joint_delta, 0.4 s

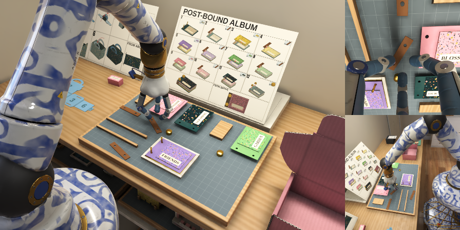R joints -10 38 0 100 0 43 42, 534 81 69, 0 0 -100, 84 -54 0, 28, tips 0 -22 146, 19 11 145, -19 11 145. Torso joints 530. Base. Camera -47 -367 658, 65 43 -63, 55 -83 0

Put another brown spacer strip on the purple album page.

R496504498504498487504504t500498501i502501502m498501502
